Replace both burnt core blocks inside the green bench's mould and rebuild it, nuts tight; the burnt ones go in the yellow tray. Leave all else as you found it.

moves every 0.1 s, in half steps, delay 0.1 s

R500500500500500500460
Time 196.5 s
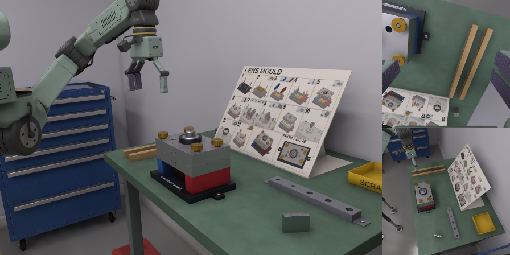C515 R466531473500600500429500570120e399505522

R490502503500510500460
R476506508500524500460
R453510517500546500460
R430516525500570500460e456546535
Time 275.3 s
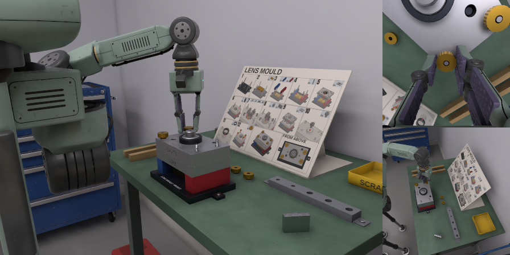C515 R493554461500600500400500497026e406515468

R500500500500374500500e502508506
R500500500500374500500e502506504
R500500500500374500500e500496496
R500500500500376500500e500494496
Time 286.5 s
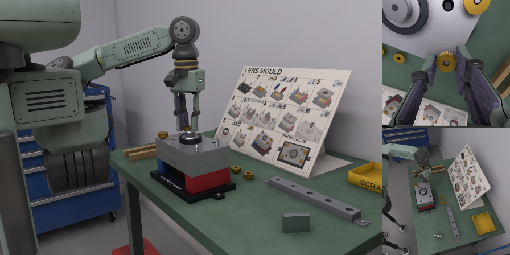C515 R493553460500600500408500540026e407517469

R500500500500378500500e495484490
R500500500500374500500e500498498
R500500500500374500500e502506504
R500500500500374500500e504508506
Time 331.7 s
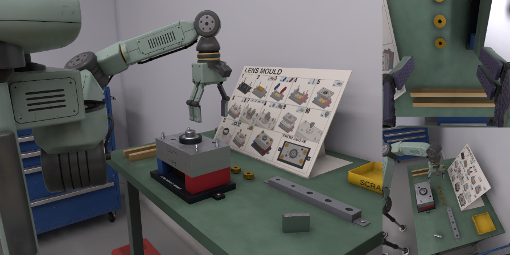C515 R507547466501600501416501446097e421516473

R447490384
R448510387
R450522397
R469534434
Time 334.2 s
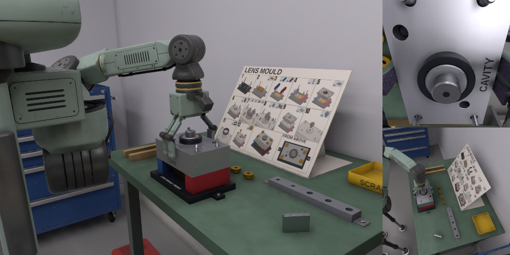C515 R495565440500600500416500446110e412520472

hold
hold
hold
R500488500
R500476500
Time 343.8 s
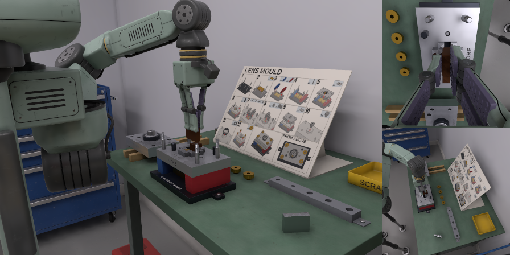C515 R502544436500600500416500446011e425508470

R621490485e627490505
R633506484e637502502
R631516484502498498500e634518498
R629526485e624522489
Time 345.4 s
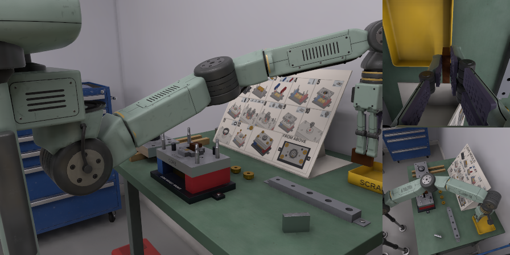C515 R601563423499600499417499445011e515524433

R510504501
hold
hold
R498518500500502500500
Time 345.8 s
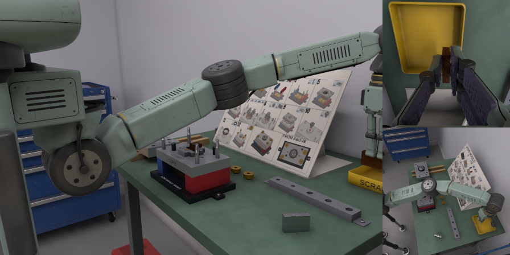C515 R603563423500600500417500445011e516524432

R496536500e493508521
R498546502500502500500e493512521
R498542502
R500532500
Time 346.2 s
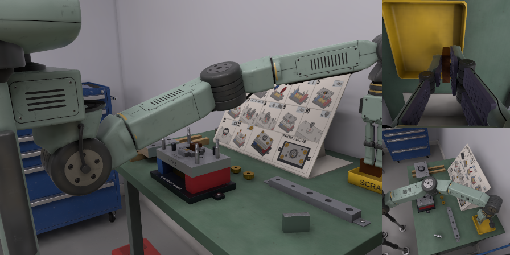C515 R603571423500600500416500446011e515526436

R500522500
R500510500
R500504500500500500511
hold
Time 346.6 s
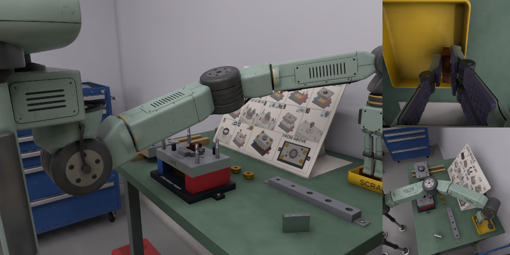C515 R603575423500600500416500446011e515528437

hold
hold
hold
hold
R496480500
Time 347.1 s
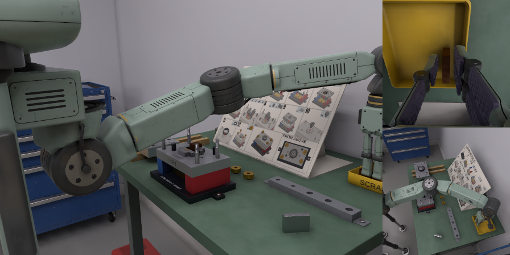C515 R603575423500600500416500446022e515528437

R484460503500500500510
R449452510
R411460518
R387464524
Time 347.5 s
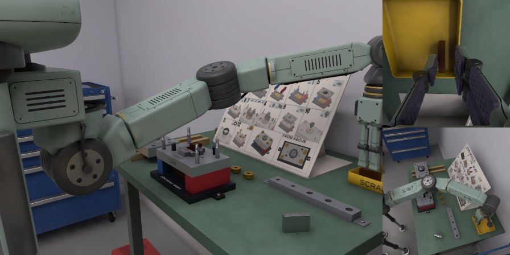C515 R596568425501600500416501446030e506522446

R377464525
R375464523
R373464523
R375466523
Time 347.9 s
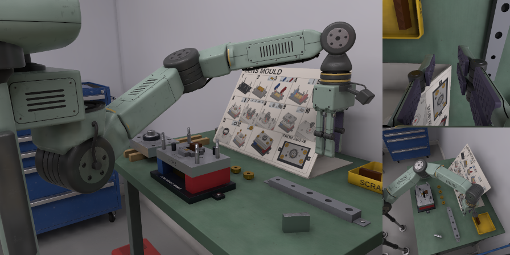C515 R571560430502600501416502446032e484515462

R375464525
R377464525
R375464523
R373466523498500504500
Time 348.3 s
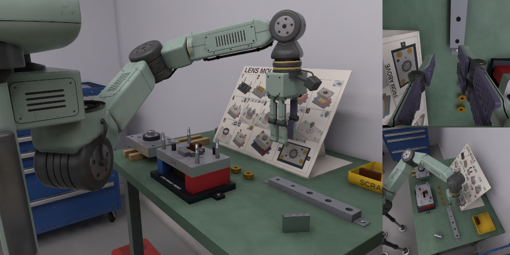C515 R546553435502600501416502446032e461510470

R373470523
R373478525
R373486525
R375494525
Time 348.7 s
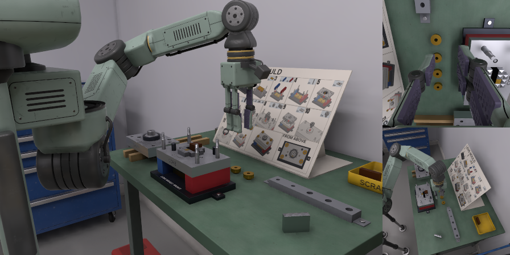C515 R520547439501600500416501446032e436512474

R385504522
R419516516
R452522507
R480516503
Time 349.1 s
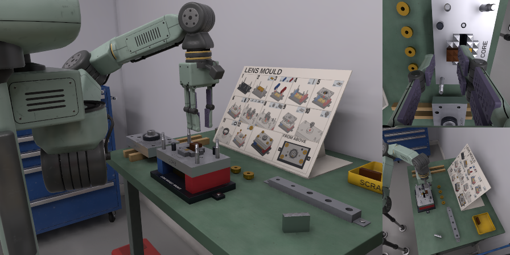C515 R499549443501600500416501446032e419519474

hold
hold
hold
R500514500
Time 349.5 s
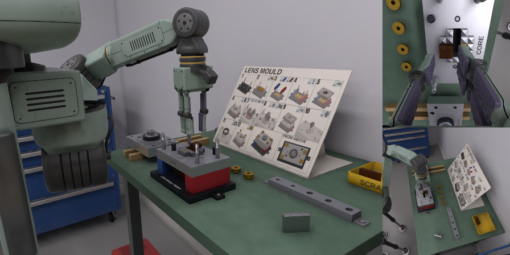C515 R498550444500600500416500446032e418519474

R500528500
R500534500
R502530500
R500524500
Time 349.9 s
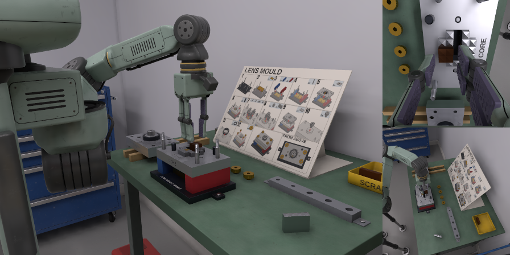C515 R498556444500600500416500446032e418522475

R500520500
Re496498498
R500504500
hold
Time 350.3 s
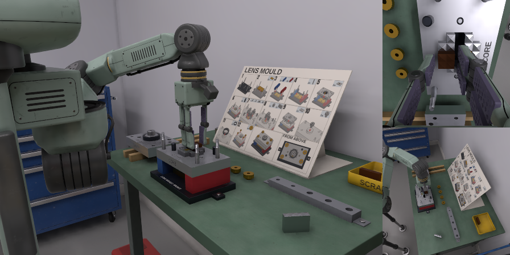C515 R498559444500600500416500446032e417523475

R500500500500500500468
hold
hold
hold
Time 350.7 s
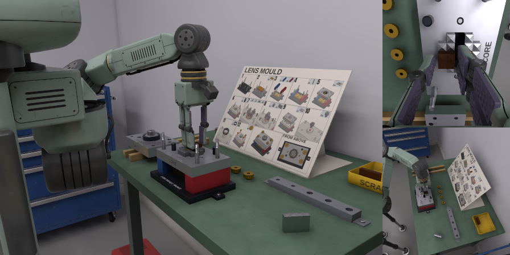C515 R498559444500600500416500446025e417523475

hold
hold
hold
hold
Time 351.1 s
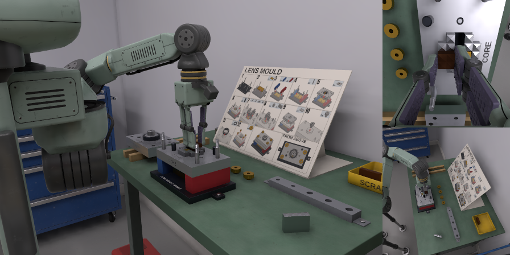C515 R498559444500600500416500446023e417523475

hold
hold
R500480500
R500460500
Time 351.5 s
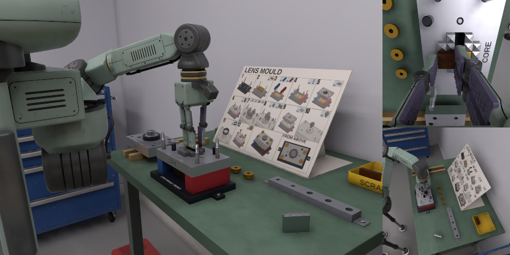C515 R498558444500600500416500446023e417522475

R500444500
R504438498
R526438494
R553444488
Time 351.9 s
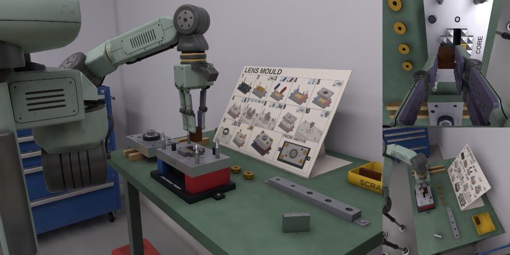C515 R500545443500600500416500446023e421516473

R587468478
R612490472
R624506469
R626512469e624494491
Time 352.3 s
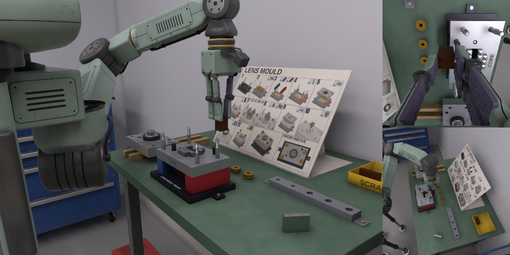C515 R521542438498600500416499446023e442507471

R622520469e624518493
R622528471
R624534469
R624534469
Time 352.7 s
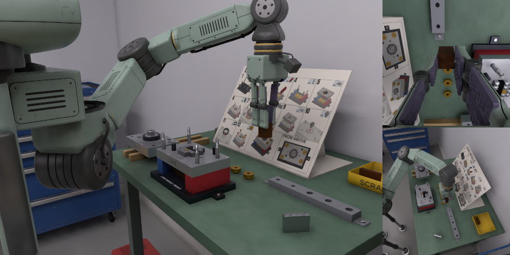C515 R546547432499600500416499446023e468510467

R624534469
R624534469
R624534469
R620534471
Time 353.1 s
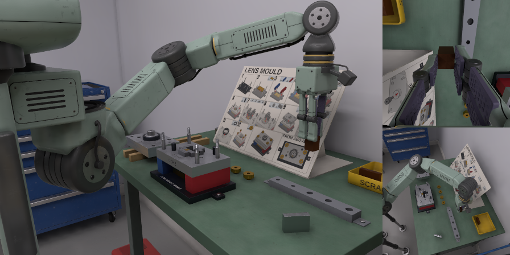C515 R572553425499600500416499446023e491514457

R622534471
R620534471
R614532472
R604530474
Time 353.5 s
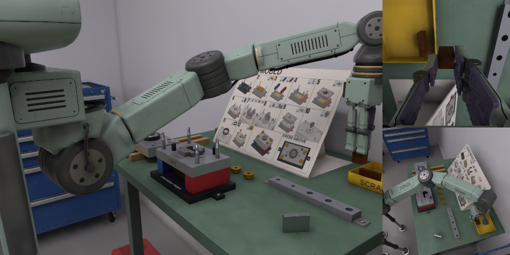C515 R597560419498600499416498446023e512521437

R581524480
R559516486
R532508496
R512504499
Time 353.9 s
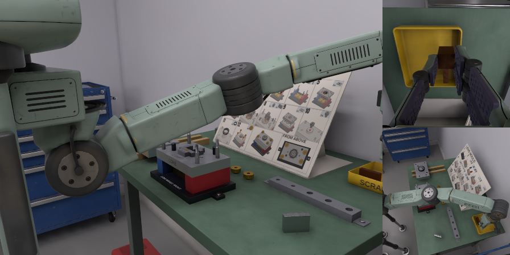C515 R609563415499600499416499446023e523526417

hold
hold
R500518500
R500536500
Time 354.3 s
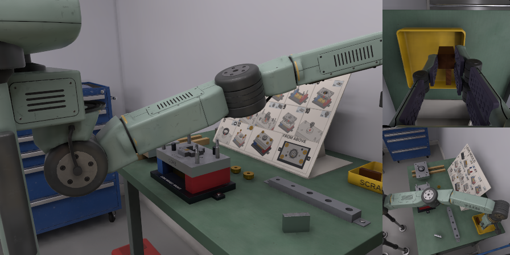C515 R610565415500600500416500446023e522526418

R500546502
R500542500
R500532500
R500522500
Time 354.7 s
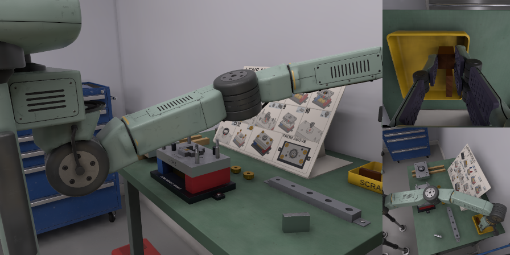C515 R610573415500600500416500446023e522530424

R500512500
R500504500500500500510
hold
hold
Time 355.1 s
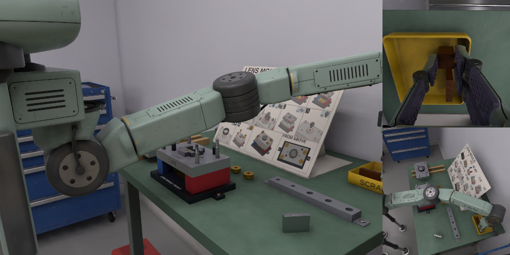C515 R610575415500600500416500446027e522530424

hold
hold
hold
R500476500
R494454502500498500507
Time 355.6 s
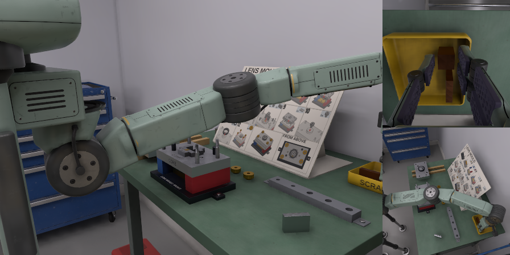C515 R610575415500600500416500446033e522530424

R468454506500486500500e471464538
R439470510500472500500
R409480519500460500500
R385484520500450500500
